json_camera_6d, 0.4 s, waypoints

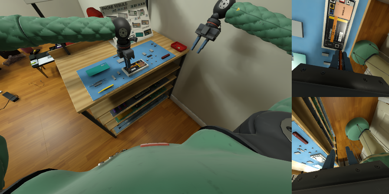R 306 -292 599, -39 74 55, 62 65 -44, 34. L -115 -203 627, 0 55 83, 62 65 -43, 12. Base. Camera 496, 0 -55 -83
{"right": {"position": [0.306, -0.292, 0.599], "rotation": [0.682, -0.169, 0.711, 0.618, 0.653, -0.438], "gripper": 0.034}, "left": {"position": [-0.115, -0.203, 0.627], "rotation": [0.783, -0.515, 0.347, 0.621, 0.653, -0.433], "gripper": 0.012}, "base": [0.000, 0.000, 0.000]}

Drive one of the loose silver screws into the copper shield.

{"right": {"position": [0.306, -0.292, 0.598], "rotation": [0.682, -0.169, 0.711, 0.618, 0.653, -0.438], "gripper": 0.034}, "left": {"position": [-0.115, -0.203, 0.628], "rotation": [-0.001, -0.835, 0.551, 1.000, 0.001, 0.002], "gripper": 0.000}, "base": [0.000, 0.000, 0.000]}
